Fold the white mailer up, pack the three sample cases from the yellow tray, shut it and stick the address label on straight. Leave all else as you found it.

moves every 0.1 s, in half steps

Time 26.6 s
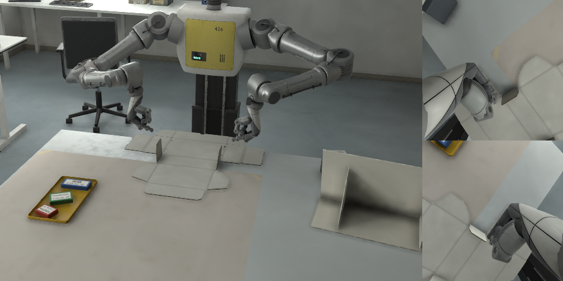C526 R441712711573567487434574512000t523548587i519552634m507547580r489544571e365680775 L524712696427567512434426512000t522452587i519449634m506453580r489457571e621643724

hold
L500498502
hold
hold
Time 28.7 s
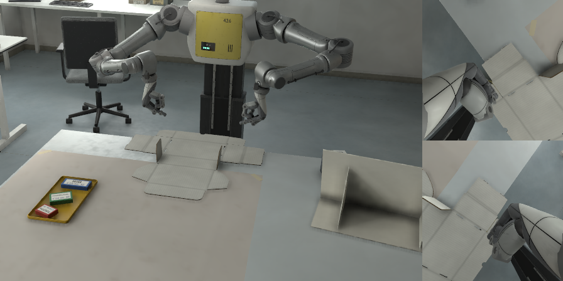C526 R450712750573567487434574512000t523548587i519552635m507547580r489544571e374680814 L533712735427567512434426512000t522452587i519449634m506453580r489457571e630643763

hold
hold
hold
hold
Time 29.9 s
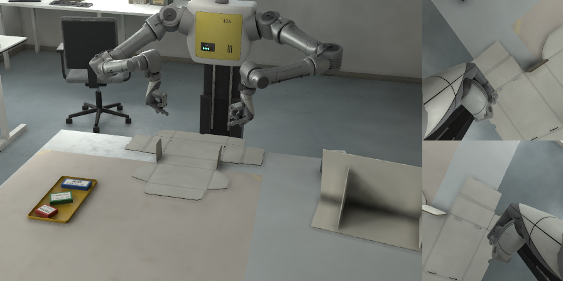C526 R453712753568567471438574526000t523548587i519552635m507547580r489544571e375682815 L518711728431571513430430512000t522452587i519449634m506453580r489457571e617645753

R518498525500538500500e498494496 L407492463497500490500
R520496528500538500500 L410498467497500490500
R524498528500538500500e511508491 L424520474497500492500
R528502528500540500500e509500483 L439546483498500494500
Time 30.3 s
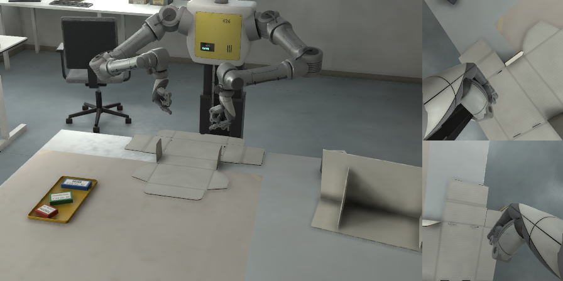C526 R456712757557567453448574542000t523548587i519552635m507547580r489544571e375682815 L500714721436576512425435513000t522452587i519449634m506453580r489457571e596647743

R534508529500538500500e518508479 L462566493498500498500
R542514531500538500500e524514474 L480578502
R553524538502538498500e533514464 L489580507
R563536543502538498500e541516457 L493574508
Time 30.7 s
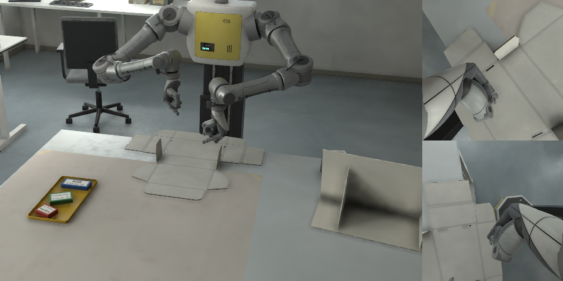C526 R465716764542567438462575555000t523548587i519552635m507547580r489544571e380684809 L495730721437576512425436514000t522452587i519449634m506453580r489457571e588655742

R573550546502534500500e554526454 L500558506
R577560548502528500500e565534457 L500540504
R577562546500524500500e567532459 L502528502
R571566542500520500500e568542475 L502522502
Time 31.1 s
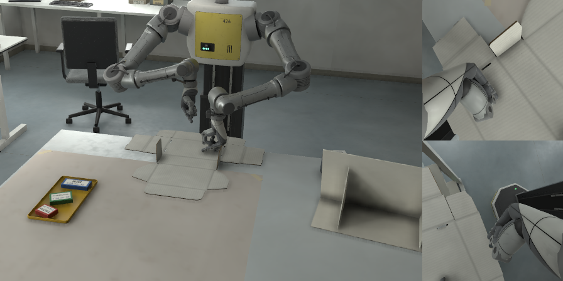C526 R480729772528566431474575561000t523548587i519552635m507547580r489544571e393691800 L495738721436576512425435514000t522452587i519451633m506453580r489457571e586661743

R554570526502514500500e552544500 L502512504i500498501
R533574511
R513562485502502498500 L498506504i499494502
R501544466 Lm501500501
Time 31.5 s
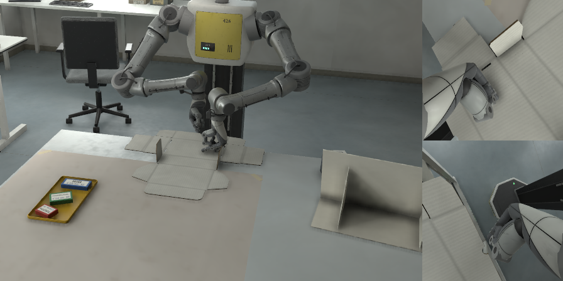C526 R487743772525567430478574563000t523548587i519552635m507547580r489544571e402698801 L495739721437577512425436514000t522453587i520453633m506453580r489457571e586661743

R496518452
R494498451
R496480470
R501464490 Li498493503
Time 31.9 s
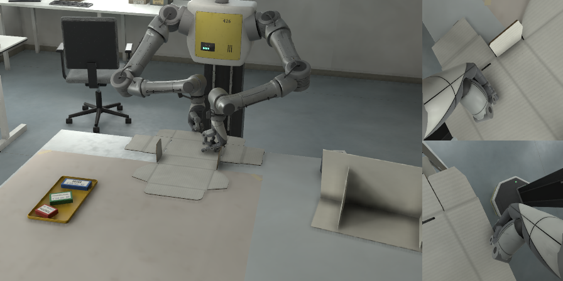C526 R486742764525567430478574563000t523548587i518554635m507547580r489544571e401696799 L495739721437576512425436514000t522453587i520454633m507454580r489457571e586661743

R502454498i500498499 Lt500499500i498492503m500499501
R500450494i500498499 Li498490503
R497446484
R494448473i501491497 Li498489504
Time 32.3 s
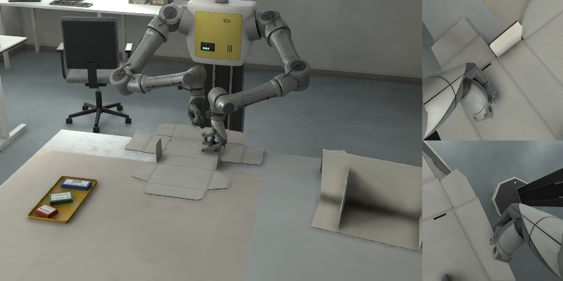C526 R486732762526567430478574563000t523548587i518558636m507547580r489544571e401693795 L495739721437577511425436514000t522452587i519453632m507454580r489457571e586661743

R493454463i501493498 Lm499498501
R492462453i502491497
R490472443i502489497 Li498488504
R491482439i502488496
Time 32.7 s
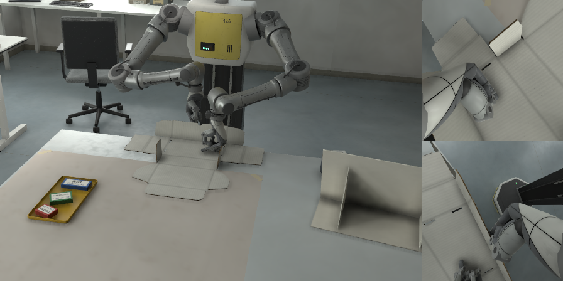C526 R484725752525567431478574563000t523548587i518557636m507547580r489544571e401687790 L495739721437577511425436514000t523452587i519453633m506453580r489457571e586661743

R490494441i502487496 Li497487504m500499502
R492504447i502489496
R491510455i501492497 Li497486504
R493514463i501494498 Li497485504
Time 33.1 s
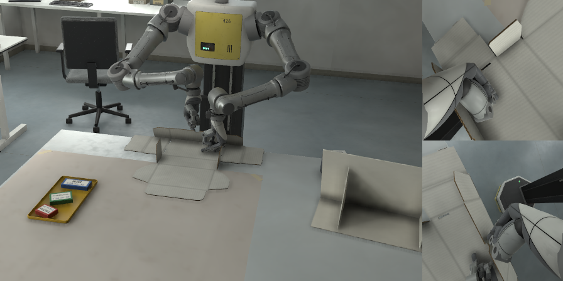C526 R482726742526567430478574563000t523548587i519549633m507547580r489544571e401684788 L495739721436576511425435514000t523452587i519452633m507453581r489457571e586661743

R494516473i501494498
R497514484i501495498 Li497485504
R502500506i500498499 Li497484505
R506484533 Li497484505
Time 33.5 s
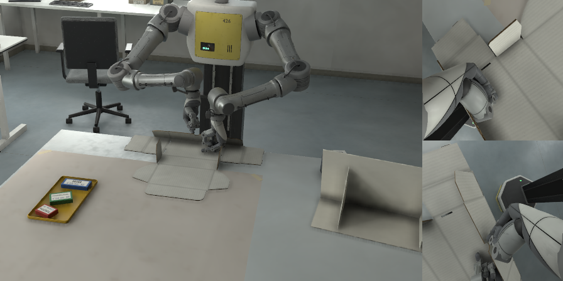C526 R482727741525567430478574563000t522548587i520545632m507547580r489544571e401684788 L495739721436576511425435514000t523452587i519451633m507453581r489457571e586661743

R510480555i500501500 Li497486504
R511490571 Li497487504
R498512582504496502500i499503501
R478528583508490507500i499503501 Li498489504m500500501
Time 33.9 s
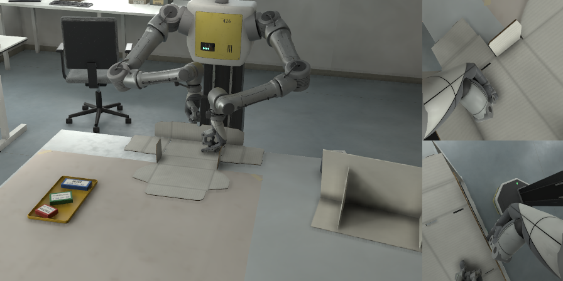C526 R482727755526568431476573563000t523548587i519547632m507547580r489544571e400686790 L495739721436576511425435514000t523452587i519452633m507453581r489457571e586661743

R459526561511482511500i499503502 Lm499500500
R447514534517474513500 Li498490503m500499500
R445508516521470514500 Li498491503m500499500
R445506510521470516500i500502501
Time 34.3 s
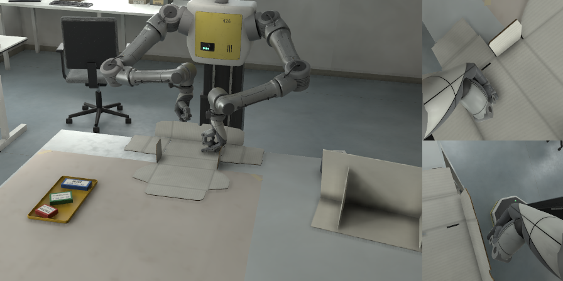C526 R472731763531578446457563565000t523548587i519550634m507547580r489544571e391682795 L495739721437577511425436514000t523452587i519452633m506453580r489457571e586661743

R445504510519470515500
R445504512519470515500 Li498492503m500500501
R445504512521470516500 Li498493503
R445504510521470516500e475448490
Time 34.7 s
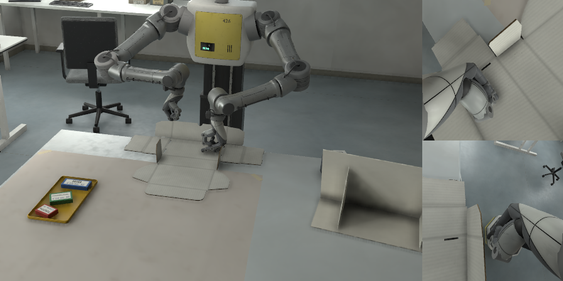C526 R460732766532588465437548561000t523548587i519552635m507547580r489544571e385675795 L495739721437577511425436514000t522452587i519453633m506453580r489457571e586661743

R445506510519470515500e477446488 Li498492503
R451504508517472513500 Li498490503m501500500
R469502508511482509500 L502506504i498489503
Li498491503
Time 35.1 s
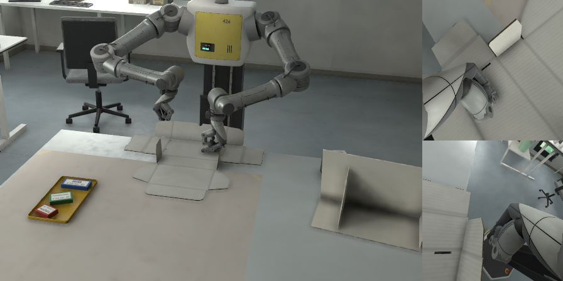C526 R451733768530593479424536554000t523548587i519552635m507547580r489544571e381666794 L495739721437577512425436514000t523452587i519453632m507454580r489457571e586661743

Lm500499501
Li498491503
Li498492503
Li498493503
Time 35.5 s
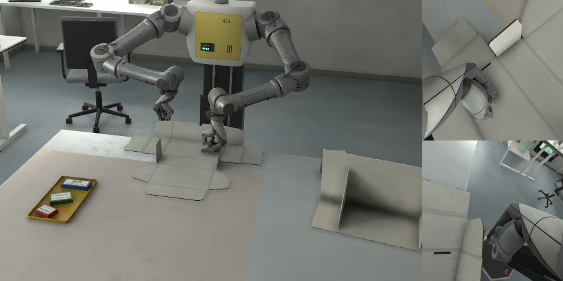C526 R451733768529593479424536554000t523548587i519552635m507547580r489544571e381666794 L495739721437577511425436514000t523452587i519453633m507453580r489457571e586661743

R502500500
R502500498
Li498490503m499498501
hold
hold
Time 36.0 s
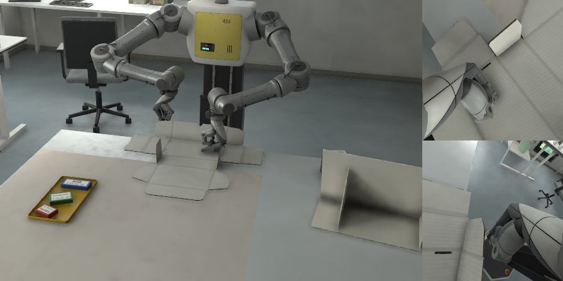C526 R451733768529593479424536554000t523548587i519552635m507547580r489544571e381667794 L495739721437576511425436514000t522453587i519453633m507453580r489457571e586661743

R491494487
R478490474500498500500
R472488470 Li498490503
R474490470502496500500 Li498489503m500500501
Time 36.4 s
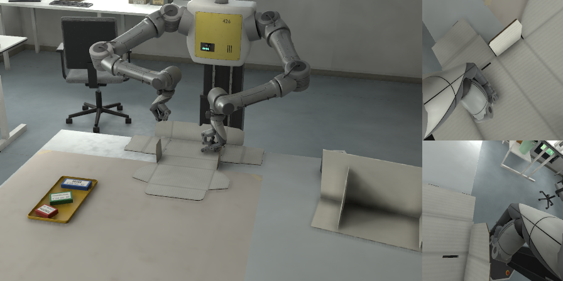C526 R447732763530593479423536553000t523548587i519552635m507547580r489544571e379664795 L495739721437577511425436514000t522453587i519453633m506452580r489457571e586661743

R482488467500490500500 Li498488503
R491486463500482502500
R495486463500478502500 Li498487504
R497488464500478500500 Li497486504
